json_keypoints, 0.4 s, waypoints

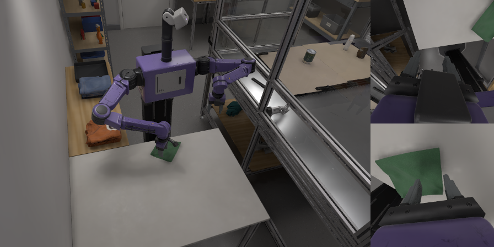R 390 -143 54, -5 5 -100, 72 -69 -7, 55. L 352 205 250, 0 0 -100, -43 -90 0, 59. Base. Camera 1357 -528 1329, -63 34 -70, 41 91 7
{"right": {"points": [396.4, -148.5, 173.4, 362.9, -116.8, 56.5, 417.4, -168.4, 51.0]}, "left": {"points": [351.2, 205.4, 369.6, 334.6, 169.5, 249.5, 368.6, 241.3, 249.7]}, "base": [0.0, 0.0, 0.000]}

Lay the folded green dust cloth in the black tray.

{"right": {"points": [395.4, -149.5, 131.4, 362.1, -118.8, 14.0, 416.7, -170.4, 9.2]}, "left": {"points": [351.3, 205.2, 369.6, 334.7, 169.3, 249.5, 368.7, 241.2, 249.7]}}
